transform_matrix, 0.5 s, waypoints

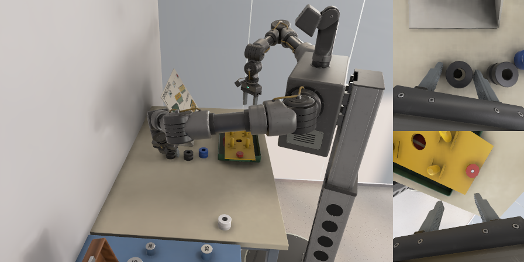R 381 -330 131, 0 0 -100, 86 -50 0, 62. L 623 121 20, 6 -50 -86, -100 -10 -1, 62. Base. Camera -10 1181 838, 37 -79 -49, -90 -43 0
right matrix: 0.504 0.864 -0.003 0.381 0.864 -0.503 0.004 -0.330 0.002 -0.004 -1.000 0.131; gripper: 0.062
left matrix: 0.082 -0.995 0.056 0.623 -0.859 -0.099 -0.502 0.121 0.505 -0.007 -0.863 0.020; gripper: 0.062
base: 0.000 0.000 0.000

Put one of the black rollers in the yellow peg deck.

right matrix: 0.504 0.864 -0.003 0.381 0.864 -0.504 0.004 -0.330 0.002 -0.004 -1.000 0.131
left matrix: 0.082 -0.995 0.057 0.622 -0.859 -0.100 -0.501 0.125 0.505 -0.007 -0.863 0.026; gripper: 0.034
